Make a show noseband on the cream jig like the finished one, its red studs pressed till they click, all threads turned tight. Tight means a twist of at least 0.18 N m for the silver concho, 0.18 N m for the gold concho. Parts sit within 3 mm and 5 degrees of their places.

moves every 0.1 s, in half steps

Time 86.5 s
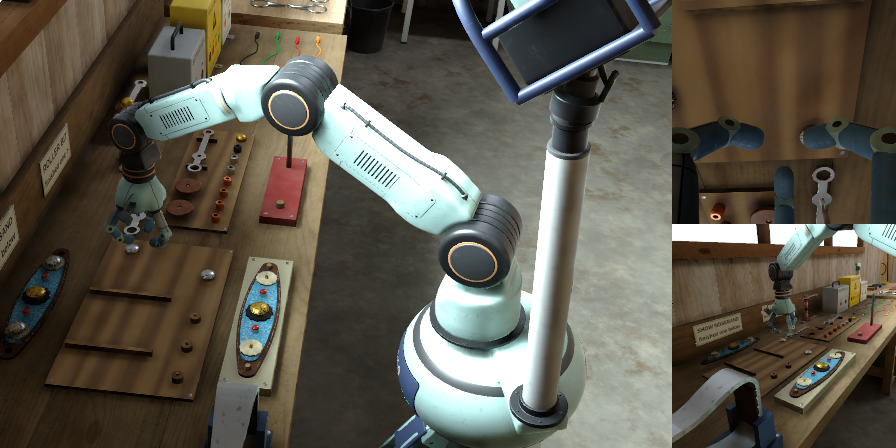C536 R422758586501600500417501556038t500473632i523513632m476514633e497659557

R450518534501444503500
R471518521502452501500
R486510510502472501500
hold
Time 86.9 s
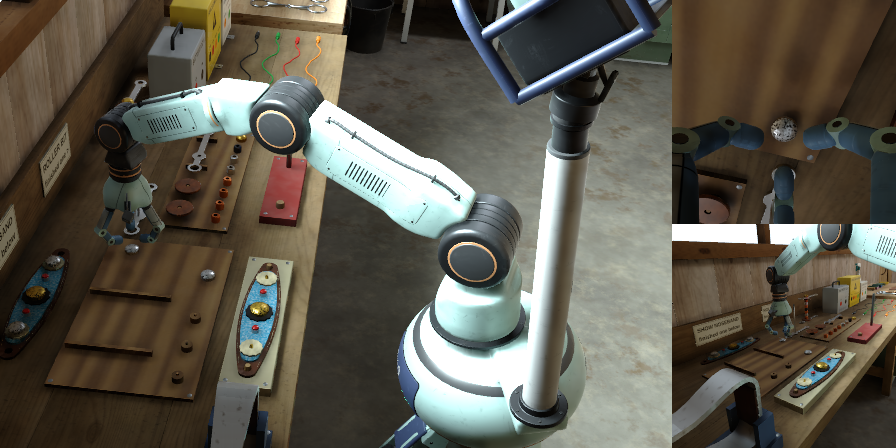C536 R416761590500600500405500530038t500473632i523513632m476514633e492670560

hold
hold
R500510500
R500520500
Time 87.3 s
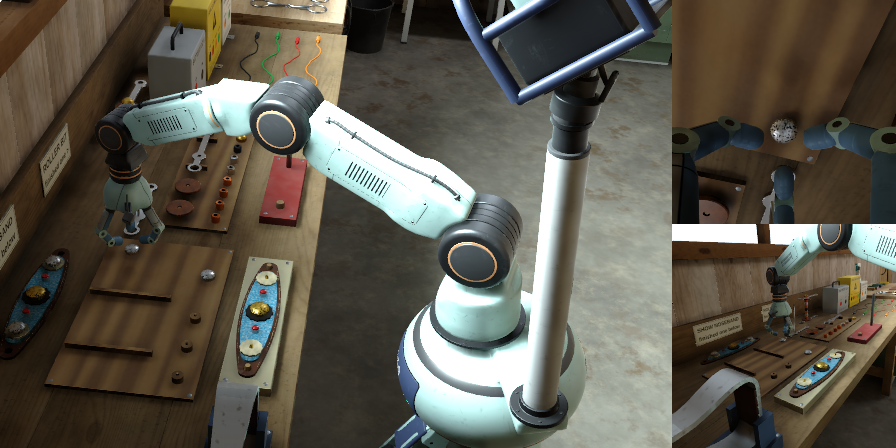C536 R416763590500600500405500531038t500473632i523513632m476514633e492670560

R498528499
R498532499t500505500i496498500m505497500
R500526500
R500516500i496498500
